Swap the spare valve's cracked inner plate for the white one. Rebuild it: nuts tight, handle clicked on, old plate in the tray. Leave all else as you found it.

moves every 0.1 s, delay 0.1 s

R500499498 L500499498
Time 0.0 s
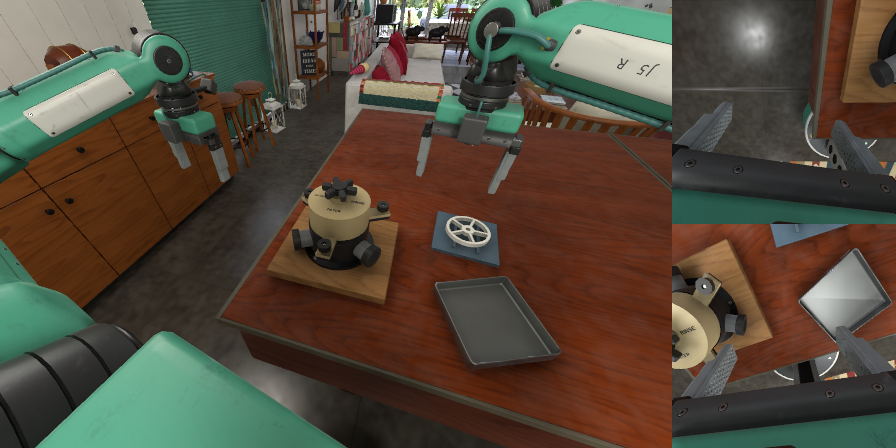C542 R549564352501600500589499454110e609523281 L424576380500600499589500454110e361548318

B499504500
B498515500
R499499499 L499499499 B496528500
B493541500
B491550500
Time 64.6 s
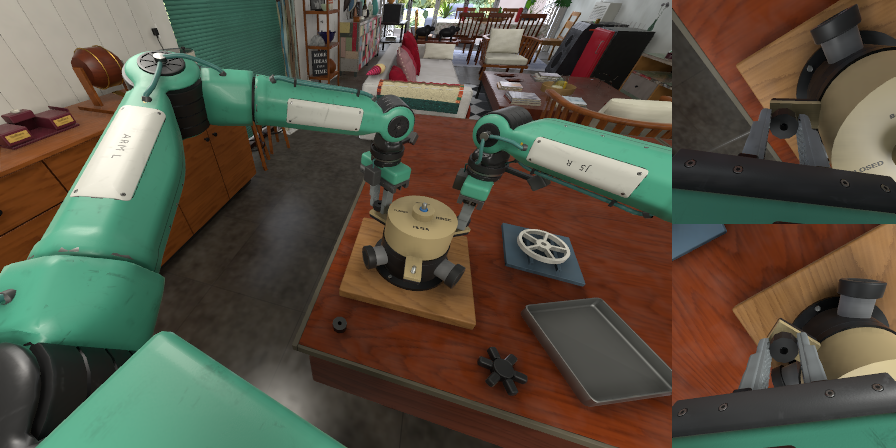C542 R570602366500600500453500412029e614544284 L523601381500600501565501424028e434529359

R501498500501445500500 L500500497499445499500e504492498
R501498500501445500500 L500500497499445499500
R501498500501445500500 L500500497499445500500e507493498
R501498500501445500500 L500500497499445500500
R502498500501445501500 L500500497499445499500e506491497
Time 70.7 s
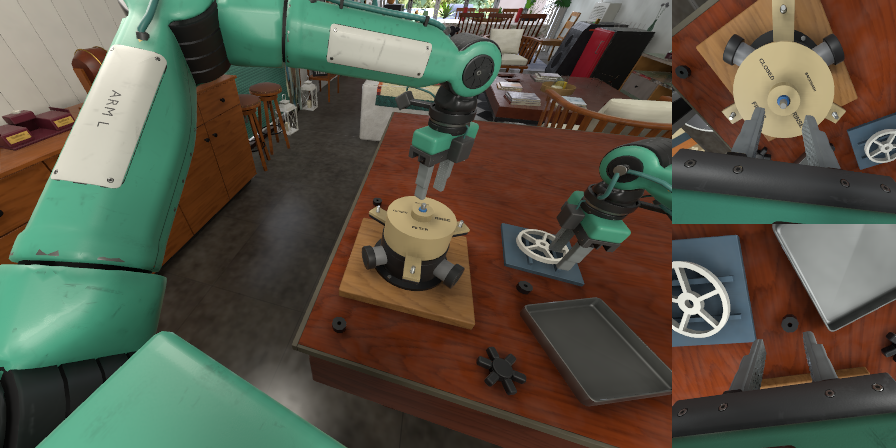C542 R613606342500600500473500404042e641549253 L542575360500600500584500555042e451507349

hold
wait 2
L498499499
R498499500
L498499499
hold
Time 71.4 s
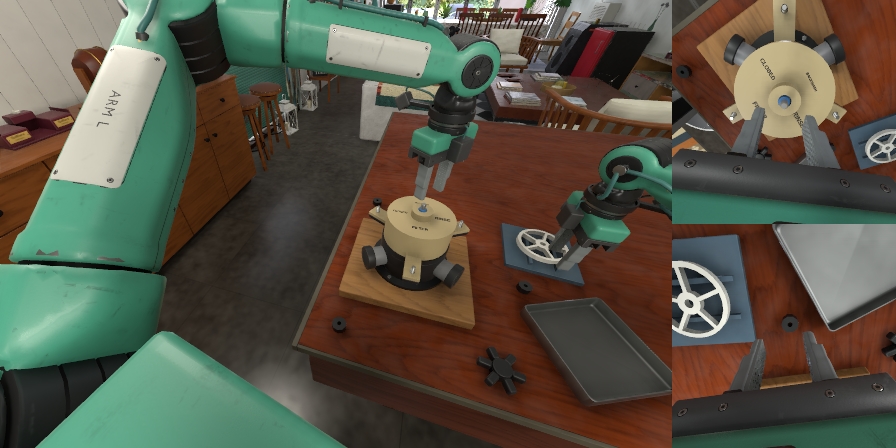C542 R612606343500600500473500404042e641549253 L542575360500600500584501555042e451507349

hold
L498511501
L497522502
L497523502
L499516500
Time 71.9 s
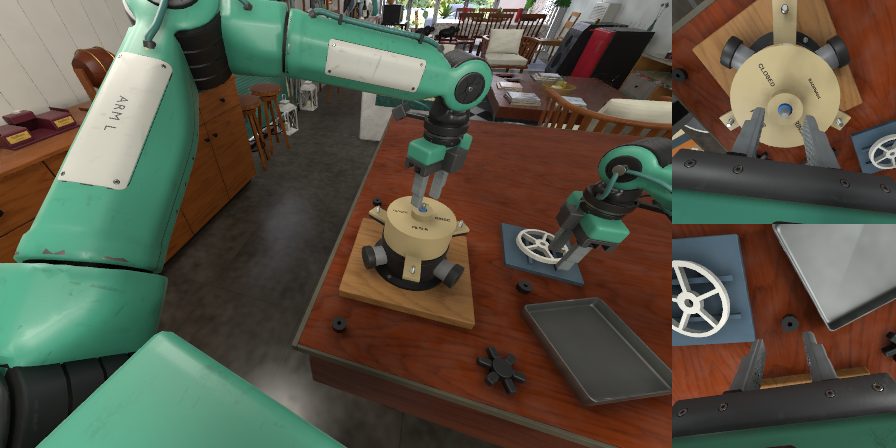C542 R612606343500600500473500404042e641549253 L542581361499600499584501554042e450509350

L499508499
hold
hold
hold
R499499499500500500478 L499499499500500500460
L499499499500500500460
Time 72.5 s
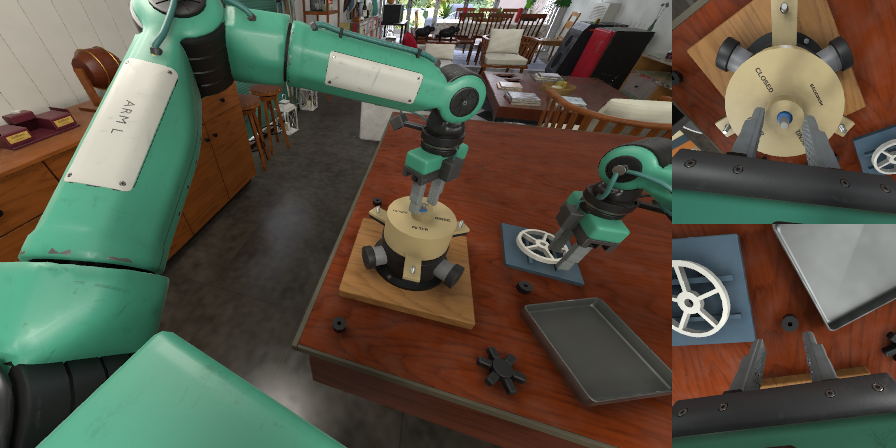C542 R612606343500600500473500404041e641549253 L541585361500600500584501554042e451511351

L499499499501500500466
hold
L499498499
L499493499
L499486499
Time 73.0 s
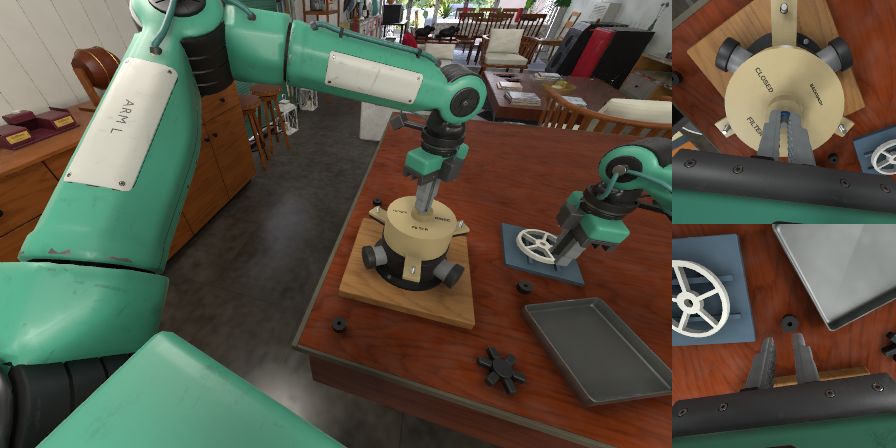C542 R612606342500600500473500404020e641549253 L541584361499600500584500555009e451511351

L499482499e501494496
L498480498e500493496
L495475495e497492496
R497497500 L490472491500500499500e491490495
R486488502 L478477480e480489494
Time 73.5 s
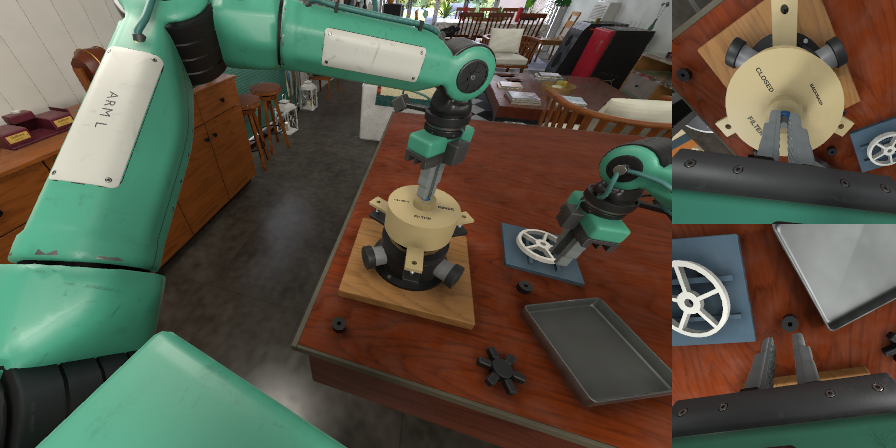C542 R612606342500600500473500404020e641548253 L540575359499600500584500554009e449507349

R471479506 L467484469e470489493
R454477510 L461489463e465491492
R443480512 L459494462e464493492
R438485514 L459498462e465495492
R437488514 L460500462e466497492
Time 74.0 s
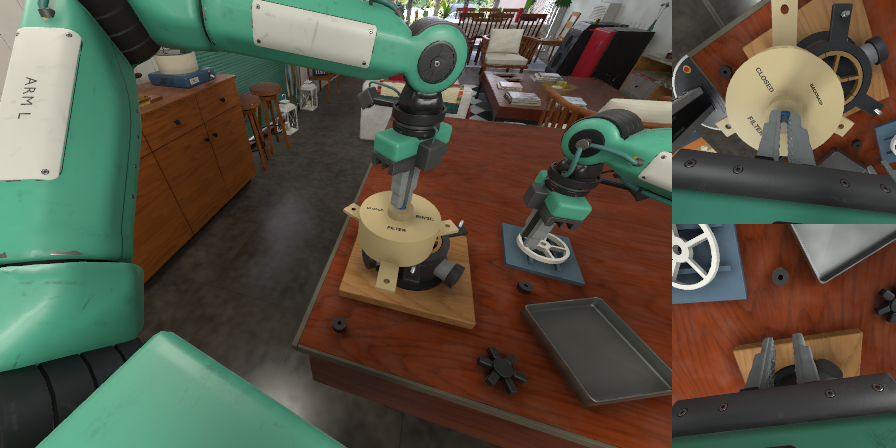C542 R592596348500600500473500404020e635544262 L522570343500600500584500554009e432501345

R437490514 L460501461e466500491
R439492513500500500500 L461502461e467501491
R445496512 L463502464e471502491
R452499510 L467502468e474502491
R464503507 L475502474e480503493
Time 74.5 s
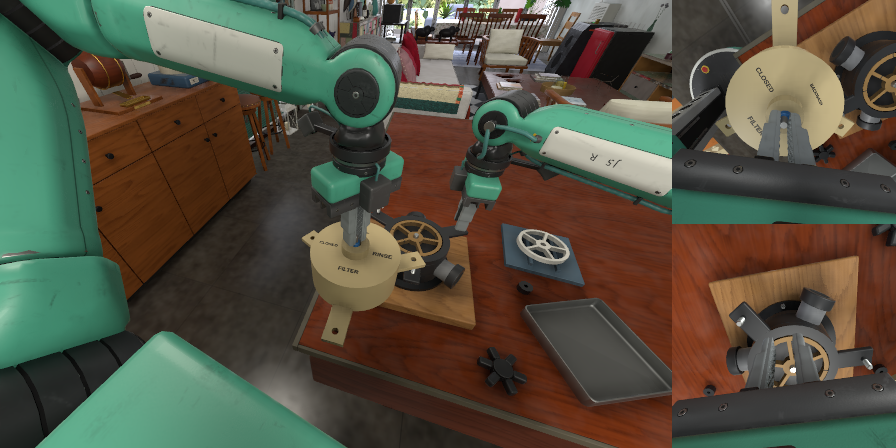C542 R559593356501600500473500404020e618540280 L502572323500600500584500554009e414501339

R476505505 L483501481e487503495
R489504502 L491500489e494502497
L498498495
hold
hold
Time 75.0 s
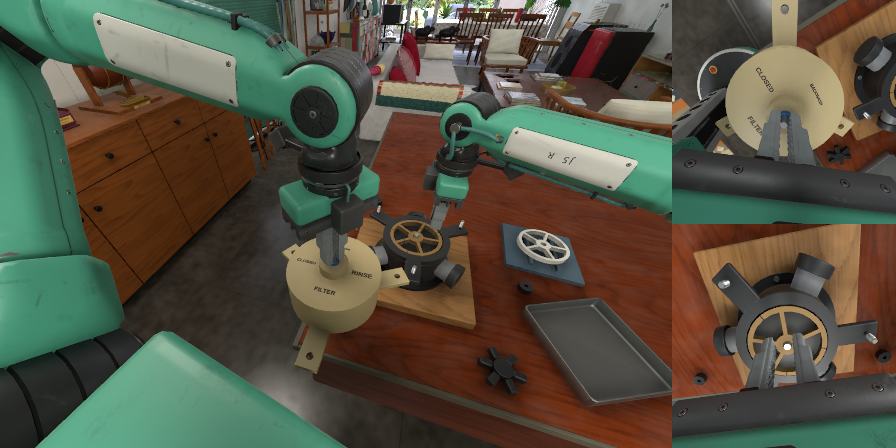C542 R550595358501600500472500404020e610540286 L495573316500600500584500554009e407501337

hold
hold
R501499498
L502497498
hold
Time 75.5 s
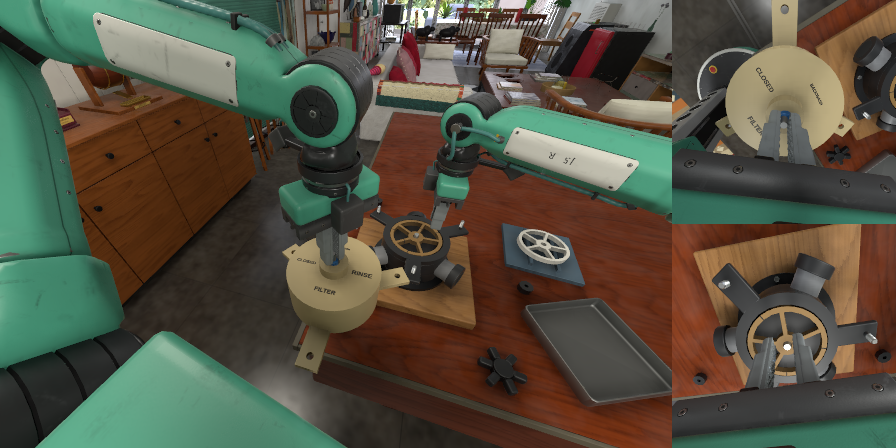C542 R551595358500600500473500404020e611540286 L495573317500600500584500554009e406501337

hold
hold
R501516498500501500500
R502531498
R503533499500501500500
